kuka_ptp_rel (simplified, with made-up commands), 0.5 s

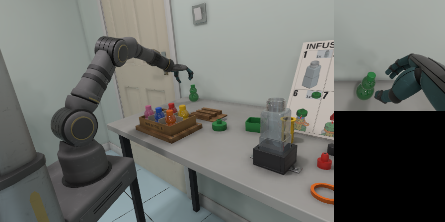R joints 19 37 24 71 -72 45 106, 687 -122 135, 47 -2 -88, 42 -87 25, 40, tips 13 13 105, 17 65 105, 4 66 105. Torso joints 407. Base. Camera -347 -499 314, 86 42 -29, 40 -91 -13

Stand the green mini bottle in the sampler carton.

PTP_REL {A1 0.57, A2 9.78, A3 3.47, A4 -13.39, A5 2.15, A6 -1.82, A7 -11.40}
GRIP(39.5)
